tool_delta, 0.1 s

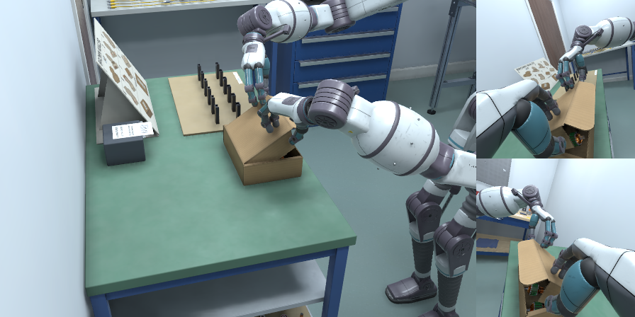R 66 632 1292, 15 92 -35, -32 -29 -90, 46, tips 21 25 153, 34 91 154, 9 92 155. L 115 633 1093, -5 92 38, 74 29 -61, 46, tips 21 -25 153, 34 -92 154, 9 -92 154. Base. Camera 1656, 0 55 84, 100 0 0

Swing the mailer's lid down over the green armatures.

R503498494512504514502t500499500i499501500m500501500 L504503494488505486501t500501500i500500500m500499500 B500500500
